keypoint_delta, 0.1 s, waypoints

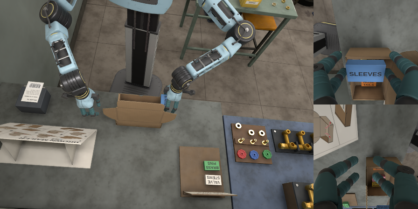R -178 878 408, 18 98 -1, 4 0 100, 26, tips 18 -21 131, 19 21 131, -19 21 131, -19 -21 131. L 169 918 485, -7 100 1, -5 0 -100, 86, tips 19 51 131, 19 -52 131, -19 -44 132, -19 44 131. Base. Camera 1062, 10 89 45, 99 -12 0

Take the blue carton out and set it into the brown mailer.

R500500500500500505500500495t500500500i500501499m500501500r500500500 L462507500500500504500500495t500500500i500500500m500502500r500498501 B500500500
